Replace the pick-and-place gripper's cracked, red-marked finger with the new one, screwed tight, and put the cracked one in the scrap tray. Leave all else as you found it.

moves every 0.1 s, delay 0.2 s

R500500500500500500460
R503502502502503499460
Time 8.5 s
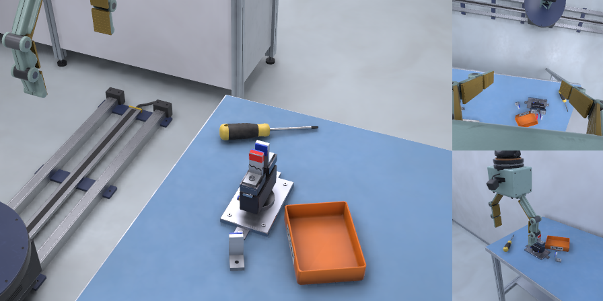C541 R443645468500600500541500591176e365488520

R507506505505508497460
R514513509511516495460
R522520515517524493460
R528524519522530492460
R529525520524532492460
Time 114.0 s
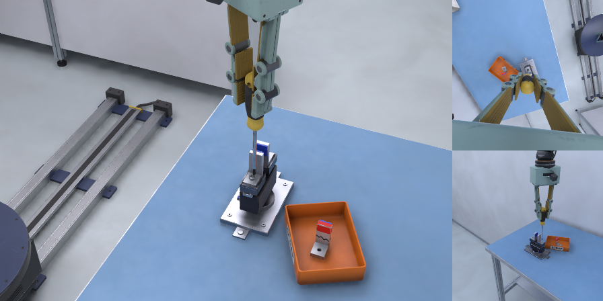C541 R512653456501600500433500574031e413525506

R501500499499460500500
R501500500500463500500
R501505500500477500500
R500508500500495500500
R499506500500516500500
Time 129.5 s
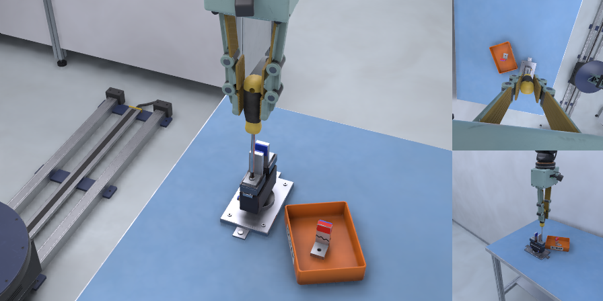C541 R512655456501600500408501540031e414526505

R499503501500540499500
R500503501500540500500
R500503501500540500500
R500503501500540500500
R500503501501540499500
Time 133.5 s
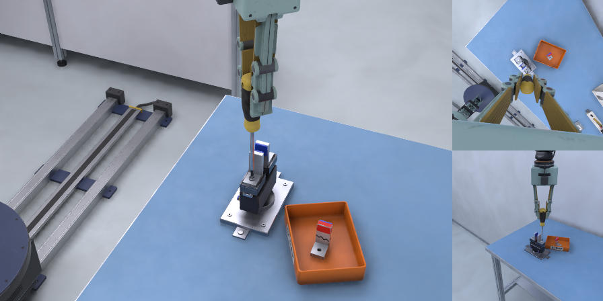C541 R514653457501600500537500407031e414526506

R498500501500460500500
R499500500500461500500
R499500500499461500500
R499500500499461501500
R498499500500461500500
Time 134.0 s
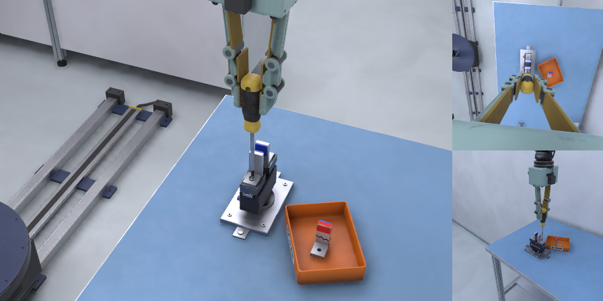C541 R513654458501600500591499459031e414525506

R499500499500461500500
R498499499500461500500
R499500500500461500500
R499500499499461500500
R499500499499461500500
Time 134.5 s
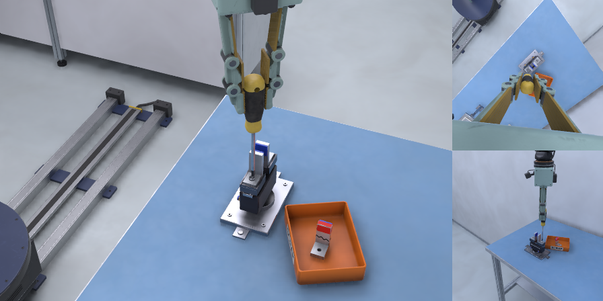C541 R512653458501600500595499532031e413525506

R499499499500461500500
R499500498500461500500
R500500498500462500500
R500500498499461500500
R500500498499461500500
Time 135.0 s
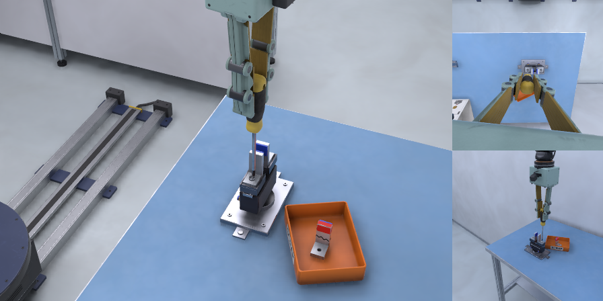C541 R512654457501600500547499588031e413525506

R500500499499461500500
R501500499500461500500
R501499499500461500500
R501499498500461500500
R501500499500462500500
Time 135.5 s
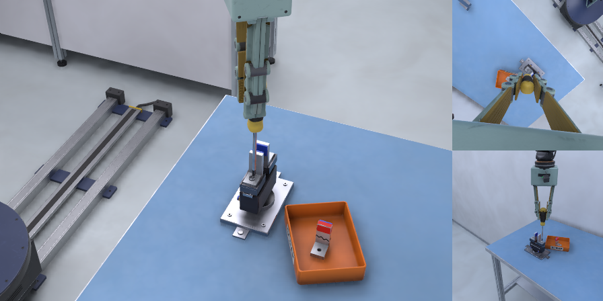C541 R512654456501600500473500596031e413525506

R501500499499462500500
R501500500499461500500
R501499500499460500500
R501500500500460500500
R501501500500462500500
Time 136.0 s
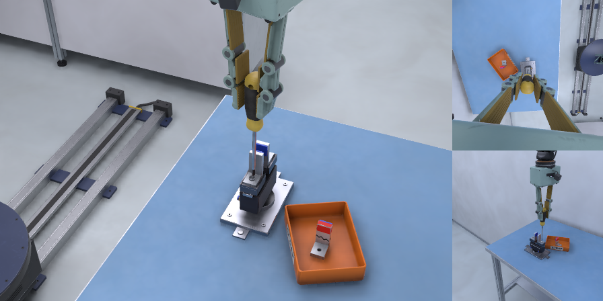C541 R513653456500600500415500552031e414526505

R501505500500475500500
R501509500500493500500
R500507500500515500500
R499504500500532499500
R498504500500539499500
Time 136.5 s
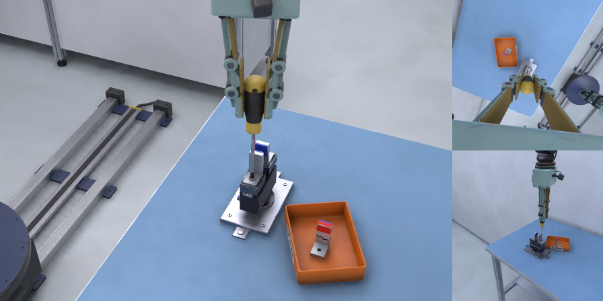C541 R513655456500600500401500513031e415527505

R499504500500541499500
R499504500501541499500
R500505501500541499500
R500505501500542499500
R500505501500542500500
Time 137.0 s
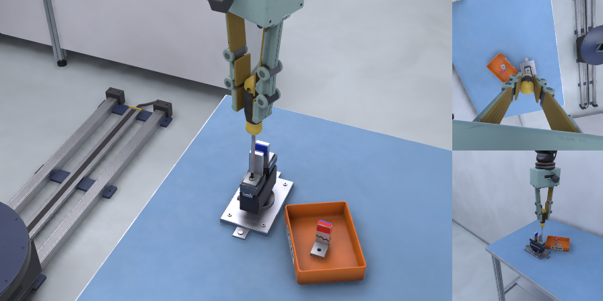C541 R512655456500600500435500576030e414526505

R500505500501542500500
R500505501501542499500
R500505501500543499500
R500505502500543500500
R501505501500543500500
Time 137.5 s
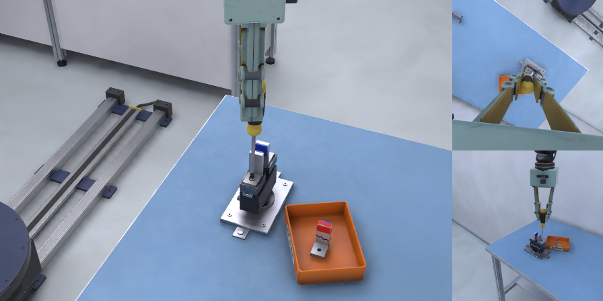C541 R511655456500600500506500600030e414526505

R501505501500544499500
R501505501501544499500
R501505501501545499500
R502505501500541499500
R501505501500527499500
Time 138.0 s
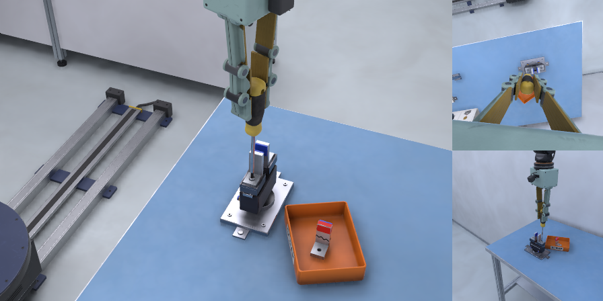C541 R512655457500600500572500569030e414526506

hold
hold
hold
R500499500
R498493500501505499500
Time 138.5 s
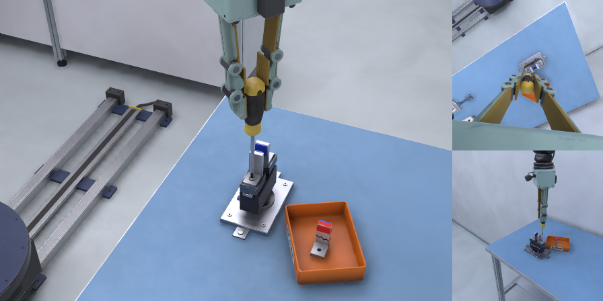C541 R512655457501600500588500547031e414525506

R496480500501506497500
R494466499501507495500
R493455498504509493500
R491455499508510491500
R494487500515513489500
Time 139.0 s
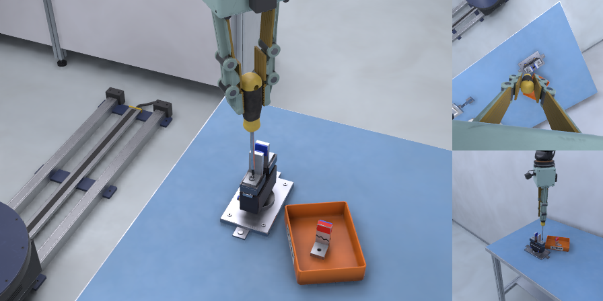C541 R510648457505600502591495541032e410522506

R494499502522517488500
R493505504525520486500
R494511507527521486500
R495516511526522488500
R496517515525523490500
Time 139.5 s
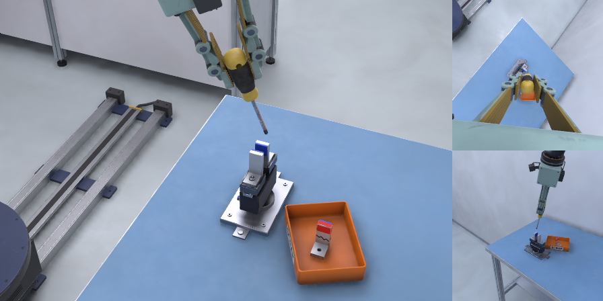C541 R507642459531591526594467505031e395513499

R497520520524523492500
R498523524522523494500
R499525527521523496500
R501528532520523498500
R502531535519523500500
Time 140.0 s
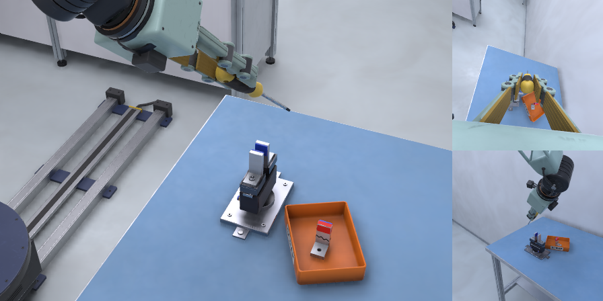C541 R506652469560568541578462450031e389513490

R505533537516522502500
R506533538514521504500
R508534540512521505500
R511533542509520505500
R513533543507519506500
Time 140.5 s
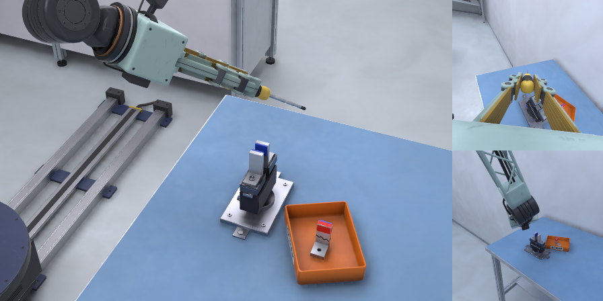C541 R509669488576557531547484413031e396517494

R515533544506518507500
R515529541504517506500
R511521532502513505500
R506514520501508504500
R503506509
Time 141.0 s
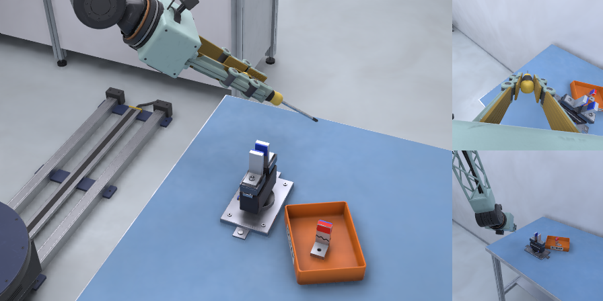C541 R516686510577562512516499401031e413521513

R502502503
R500499501500500500500
hold
R500500500
R500500500500499500500
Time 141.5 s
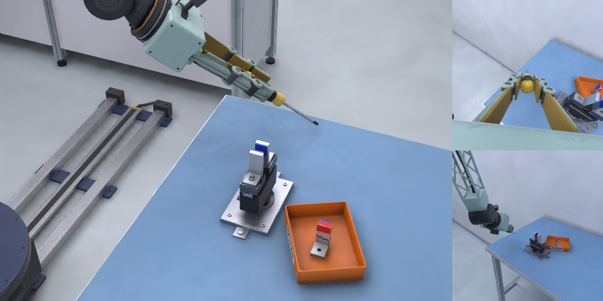C541 R518688513576564508511500401031e417522519

hold
R499504500
R496511499
R492521499
R488529499
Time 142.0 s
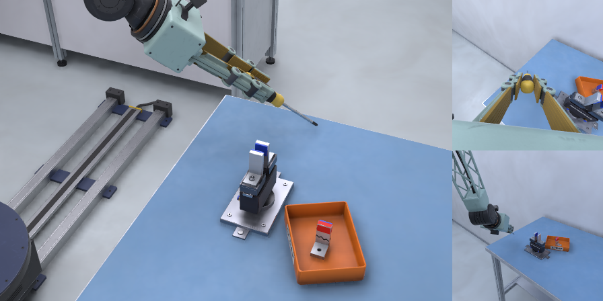C541 R517689513576564509512500401031e417523519

R486535498
R488537498
R490533498
R493530498
R496522499
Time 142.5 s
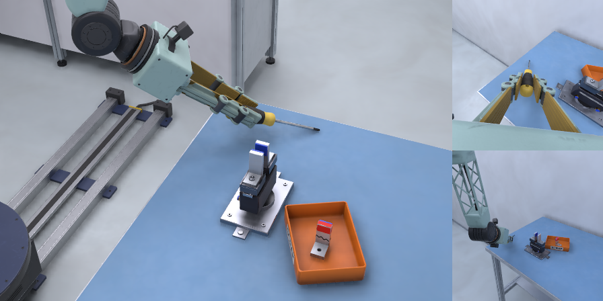C541 R511705512577563509512499401031e425534513

R498512500
R499505501
R500502500500500502529
hold
hold
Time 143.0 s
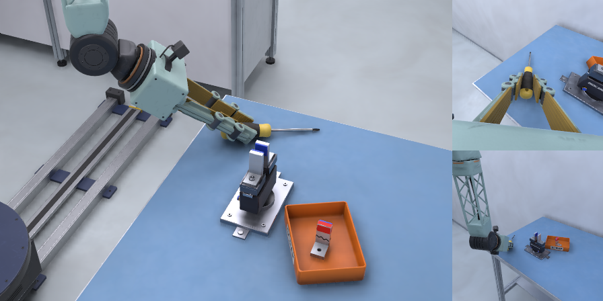C541 R510713512577563509511500401030e431543510

hold
hold
hold
hold
hold
R499495500
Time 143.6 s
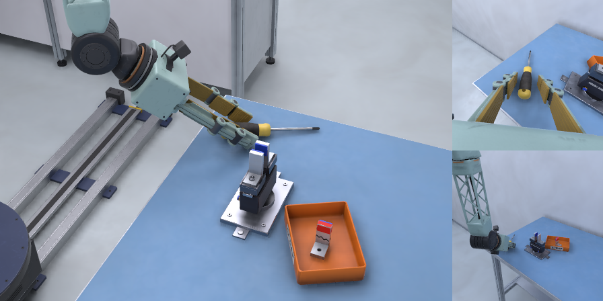C541 R510713512577564509512500401060e430542510

R497488500
R495477500
R495467500
R495459499
R495456499
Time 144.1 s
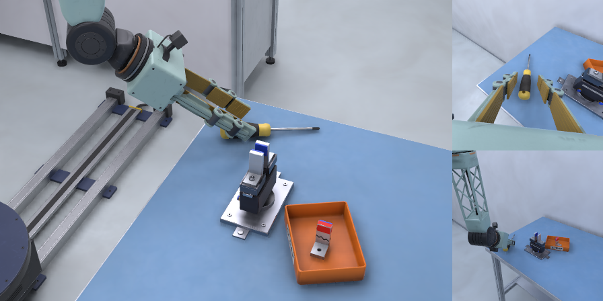C541 R508706512577564509511500401060e427537511

R496456500
R497459500
R498470500
R499481499
R501491500
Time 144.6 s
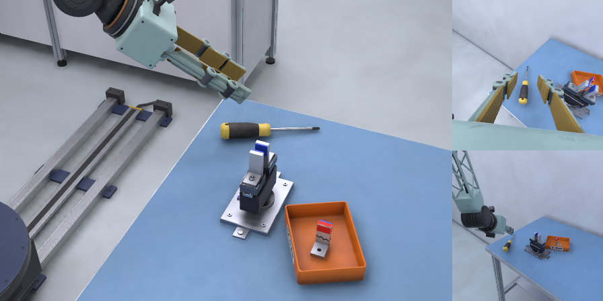C541 R506683512577564508511500401060e411518517

hold
hold
hold
hold
hold
R500500499
